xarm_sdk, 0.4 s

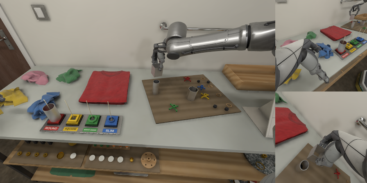R 747 -302 176, 3 0 -100, 100 3 3, 46, tips 13 18 134, 26 80 135, 7 80 135, -11 47 60. L 640 490 147, -26 -42 -87, -85 53 0, 104, tips 9 10 133, 25 -112 135, 7 -113 135, -11 -113 131. Base. Head -15 40. Camera 138 -21 537, 74 -20 -64, -26 -97 0
right.set_servo_cartesian([747.3, -301.6, 176.3, 178.5, 0.3, 91.5])
right.set_gripper_position(373)
right.move_thumb(13.3, 18.3, 133.7)
right.move_index(25.8, 79.9, 135.4)
right.move_middle(7.1, 80.1, 135.5)
right.move_ring(-10.7, 46.7, 60.3)
left.set_servo_cartesian([639.6, 490.1, 146.7, -179.8, -30.0, -122.3])
left.set_gripper_position(850)
left.move_thumb(8.8, 9.9, 133.1)
left.move_index(24.9, -112.5, 134.8)
left.move_middle(6.5, -112.6, 135.3)
left.move_ring(-11.4, -113.2, 131.3)
base.move(0.0, 0.0, 0.0)
head.move(-14.9, 39.8)

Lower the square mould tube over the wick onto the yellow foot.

right.set_servo_cartesian([718.5, -203.2, 189.0, 178.9, 0.4, 87.3])
right.set_gripper_position(255)
right.move_thumb(14.3, 30.1, 132.0)
right.move_index(24.6, 74.1, 135.0)
right.move_middle(6.8, 74.2, 134.1)
right.move_ring(-10.7, 46.0, 60.6)
left.set_servo_cartesian([639.7, 490.4, 146.4, -179.8, -30.0, -122.2])
base.move(-0.1, -0.1, 0.0)
